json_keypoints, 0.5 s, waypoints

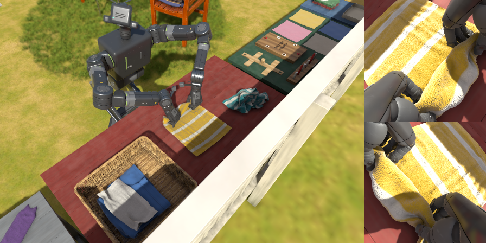R 500 -75 811, -48 -1 -88, 82 34 -45, 4, tips 22 48 123, 21 74 125, 4 59 130, -12 56 121, -28 88 110. L 507 78 810, -48 0 -87, -82 34 46, 4, tips 16 -33 125, 21 -52 126, 6 -51 126, -13 -48 122, -27 -49 109. Base. Camera 1171 -699 1951, -42 45 -79, 72 69 2
{"right": {"points": [557.5, -74.5, 915.9, 490.3, -79.4, 815.9, 509.8, -71.2, 805.2], "thumb": [21.6, 48.1, 122.9], "index": [20.7, 74.4, 124.8], "middle": [4.2, 59.2, 130.3], "ring": [-12.1, 55.5, 121.5], "little": [-27.8, 87.8, 109.7]}, "left": {"points": [565.1, 77.6, 914.8, 497.2, 81.7, 815.2, 516.7, 73.6, 804.4], "thumb": [16.1, -32.8, 125.1], "index": [21.3, -51.8, 126.1], "middle": [5.7, -51.0, 125.5], "ring": [-12.9, -47.6, 121.6], "little": [-27.4, -49.2, 109.2]}, "base": [0.0, 0.0, 0.000]}

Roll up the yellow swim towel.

{"right": {"points": [584.6, -74.7, 899.7, 495.0, -78.3, 819.3, 508.6, -71.4, 806.4], "thumb": [19.9, 76.9, 106.1], "index": [20.5, 65.9, 123.3], "middle": [5.1, 36.8, 119.1], "ring": [-12.0, 55.3, 122.0], "little": [-27.7, 88.1, 109.8]}, "left": {"points": [591.3, 77.1, 898.7, 502.0, 80.7, 818.0, 515.8, 73.9, 805.0], "thumb": [19.9, -73.0, 105.5], "index": [18.9, -29.0, 115.6], "middle": [4.9, -39.7, 119.5], "ring": [-12.7, -47.2, 121.7], "little": [-27.3, -49.3, 109.2]}, "base": [0.2, 0.0, 0.000]}
